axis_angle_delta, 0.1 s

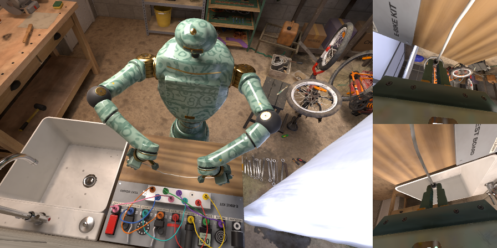R 487 -251 114, -8 -56 -83, 99 -14 0, 11. L 492 228 98, -15 58 -80, -96 -26 -1, 11. Base. Camera 823 40 997, -55 -5 -83, -13 99 3

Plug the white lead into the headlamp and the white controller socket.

right position: 0.7 1.2 2.8; rotation: 0.81 -0.13 -0.57 8.8; gripper: 0.0
left position: 1.2 0.6 1.8; rotation: -0.56 -0.19 0.81 9.3; gripper: 0.0
